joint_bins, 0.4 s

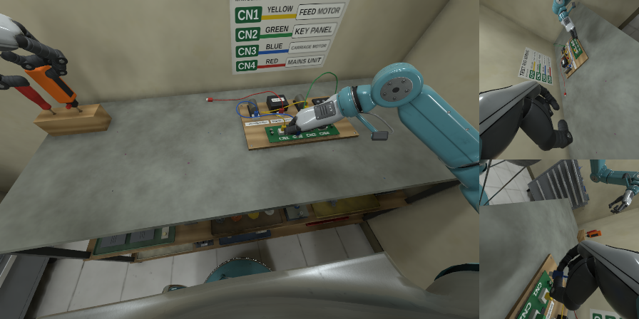R joints 45 59 -25 121 87 -69 -56, 488 -226 900, 43 4 -90, -1 100 3, 2, tips 15 34 106, 19 58 108, 7 45 62. L joints 91 64 -39 112 94 -88 -24, 503 288 1092, 34 16 -93, -43 90 0, 14, tips 17 -26 106, 18 -67 108, 6 -44 74. Torso joints 209. Base. Camera 181 -11 1250, 56 -8 -83, -15 -99 0

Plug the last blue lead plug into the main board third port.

67 153 170 113 150 189 46 0 128 128 128 128 128 128 128 128 129 128 128 128 128 128 128 128 39 128 128 128 128 128 128 128 128 128 128 128 128 128
